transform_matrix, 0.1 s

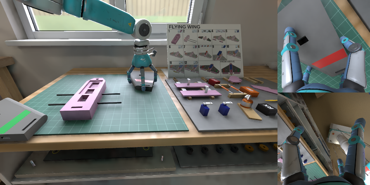R 400 -243 195, 0 1 -100, -84 55 0, 126, tips 0 -70 123, 91 0 113, 0 69 123, -92 0 112. L 590 330 24, 11 1 -99, 58 -81 6, 104, tips 0 60 124, 88 0 115, 0 -58 123, -89 0 115. Base. Head 34 28. Camera 153 52 231, 73 50 -46, 57 -82 0
right matrix: -0.545 -0.838 0.004 0.400 -0.838 0.545 0.008 -0.243 -0.009 0.001 -1.000 0.195; gripper: 0.126; thumb: 0.000 -0.070 0.123; index: 0.091 0.000 0.113; middle: 0.000 0.069 0.123; ring: -0.092 0.000 0.112
left matrix: 0.807 0.579 0.115 0.590 0.582 -0.813 0.009 0.330 0.099 0.059 -0.993 0.024; gripper: 0.104; thumb: 0.000 0.060 0.124; index: 0.088 0.000 0.115; middle: 0.000 -0.058 0.123; ring: -0.089 0.000 0.115
base: 0.000 0.000 0.000
head: 0.601 0.481

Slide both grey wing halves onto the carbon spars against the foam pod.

right index: 0.094 0.000 0.110; ring: -0.096 0.000 0.108
left matrix: 0.807 0.580 0.115 0.591 0.582 -0.813 0.009 0.330 0.099 0.059 -0.993 0.030; gripper: 0.089; thumb: 0.000 0.056 0.124; index: 0.088 0.000 0.116; middle: 0.000 -0.053 0.124
head: 0.599 0.481
